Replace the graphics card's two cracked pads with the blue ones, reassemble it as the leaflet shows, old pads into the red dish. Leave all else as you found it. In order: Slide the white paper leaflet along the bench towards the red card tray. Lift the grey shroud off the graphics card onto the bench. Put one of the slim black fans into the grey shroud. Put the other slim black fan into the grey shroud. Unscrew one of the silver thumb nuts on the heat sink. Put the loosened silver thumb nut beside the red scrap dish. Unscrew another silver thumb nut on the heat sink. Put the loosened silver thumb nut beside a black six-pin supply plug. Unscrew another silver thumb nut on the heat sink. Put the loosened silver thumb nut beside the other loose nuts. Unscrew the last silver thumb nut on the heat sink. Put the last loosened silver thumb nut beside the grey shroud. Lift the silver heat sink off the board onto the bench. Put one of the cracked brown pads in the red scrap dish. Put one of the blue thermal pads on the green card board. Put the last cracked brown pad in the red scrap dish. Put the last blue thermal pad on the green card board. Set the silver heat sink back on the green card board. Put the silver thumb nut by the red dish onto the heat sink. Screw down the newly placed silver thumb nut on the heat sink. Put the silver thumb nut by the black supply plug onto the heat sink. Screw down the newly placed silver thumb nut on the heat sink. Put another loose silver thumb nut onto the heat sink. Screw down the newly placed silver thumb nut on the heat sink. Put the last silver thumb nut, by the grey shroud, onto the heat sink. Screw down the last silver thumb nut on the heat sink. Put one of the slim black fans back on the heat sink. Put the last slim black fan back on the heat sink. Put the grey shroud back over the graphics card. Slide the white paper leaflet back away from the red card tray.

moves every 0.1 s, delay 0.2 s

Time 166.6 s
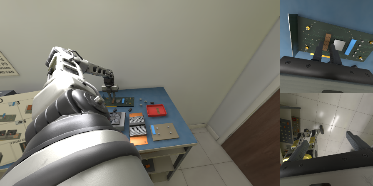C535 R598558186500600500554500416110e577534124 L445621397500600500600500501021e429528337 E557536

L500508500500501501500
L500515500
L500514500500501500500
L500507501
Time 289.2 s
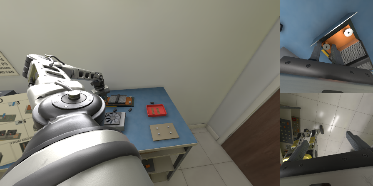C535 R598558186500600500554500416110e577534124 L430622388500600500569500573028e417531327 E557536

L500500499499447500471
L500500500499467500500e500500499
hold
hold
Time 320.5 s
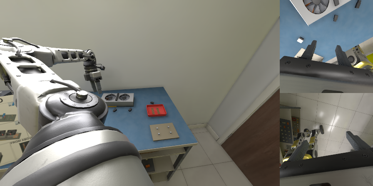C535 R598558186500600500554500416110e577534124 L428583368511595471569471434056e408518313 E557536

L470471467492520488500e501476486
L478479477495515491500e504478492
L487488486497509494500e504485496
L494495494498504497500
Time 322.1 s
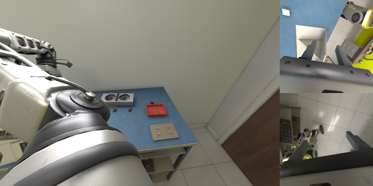C535 R598558186500600500554500416110e577534124 L395570342518587453531450419056e409503302 E557536

L490501496
hold
hold
L500500500500500500460
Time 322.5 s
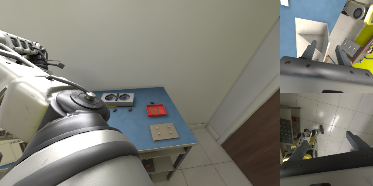C535 R598558186500600500554500416110e577534124 L388570339517587453531450419056e409503302 E557536

L500500500500500500460
L500500500500500500474
hold
L500500500500500500488
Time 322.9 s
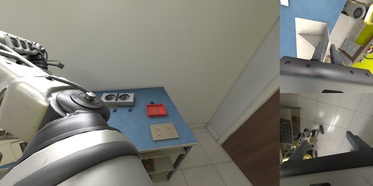C535 R598558186500600500554500416110e577534124 L388570339517587453531450419016e409504302 E557536

hold
hold
hold
L509500499500501500500
L519500499500502500500
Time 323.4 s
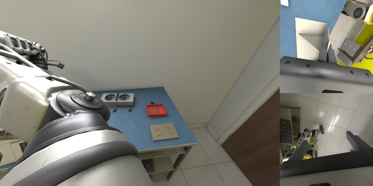C535 R598558186500600500554500416110e577534124 L388570339517587453531450419002e409504302 E557536

L525499499500503500500
L527499498500503500500
L527500498500503500500
L528500498500503500500
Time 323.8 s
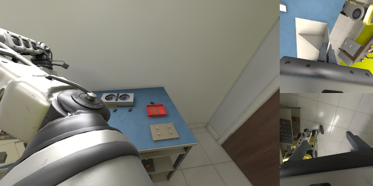C535 R598558186500600500554500416110e577534124 L395570339516587453528450418003e410500300 E557536

L528499499500503500500
L528500498500503500500
L528500498500504500500
L528499498500504500500
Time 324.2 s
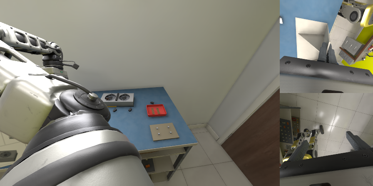C535 R598558186500600500554500416110e577534124 L409570338513587452523450416003e411496297 E557536

L528499499500503500500
L528499498500503500500
L528500498500503500500
L528500498500503500500
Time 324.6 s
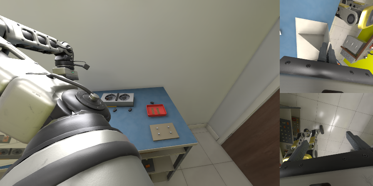C535 R598558186500600500554500416110e577534124 L421570337510587451518450415003e413493297 E557536

L528500498500504500500
L528499499500504500500
L524499499500503500500
L519500498
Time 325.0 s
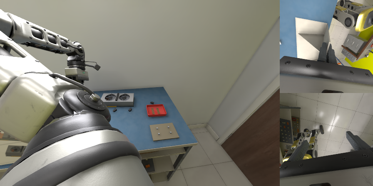C535 R598558186500600500554500416110e577534124 L434570336507587451513450414003e415492300 E557536

L510500499499501500500
hold
L500499500500500500500
hold
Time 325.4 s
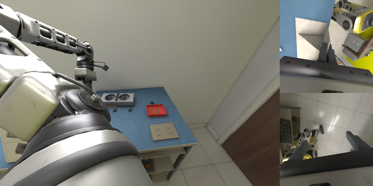C535 R598558186500600500554500416110e577534124 L441570335506587450511450414003e416492301 E557536

L500499500500500500540
L500500500500500500540
L500500500500500500540
L500500500500500500523
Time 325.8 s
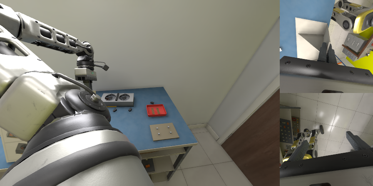C535 R598558186500600500554500416110e577534124 L441570335506587450511450414003e416492301 E557536

hold
hold
L502500500
L510499502
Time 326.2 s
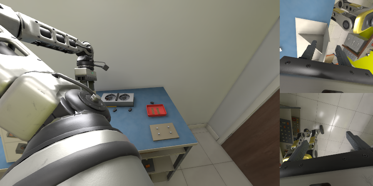C535 R598558186500600500554500416110e577534124 L441570335506587450511450414056e416492301 E557536

L520499503
L530498505
L537497506
L540497507
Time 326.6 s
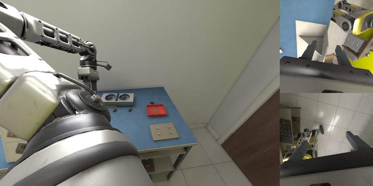C535 R598558186500600500554500416110e577534124 L447569336506587450511450414056e417492305 E557536

L540496506500500499500
L538491506
L535486505
L527486504
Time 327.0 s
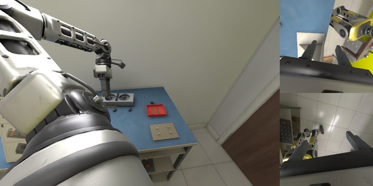C535 R598558186500600500554500416110e577534124 L462568339506587450510450414056e420493311 E557536

L518489502
L509494501
L503498500
hold
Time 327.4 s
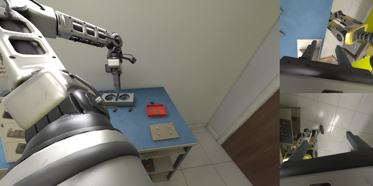C535 R598558186500600500554500416110e577534124 L474562341506587450510450414056e424494317 E557536

hold
hold
hold
hold
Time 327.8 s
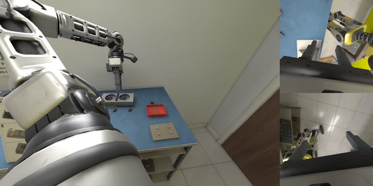C535 R598558186500600500554500416110e577534124 L475562341506587450510450414056e424494317 E557536

hold
hold
hold
hold
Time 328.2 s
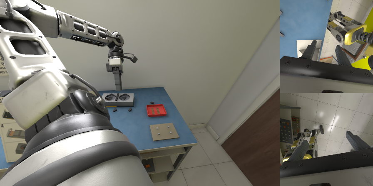C535 R598558186500600500554500416110e577534124 L475562341506587450510450414056e424494317 E557536

done
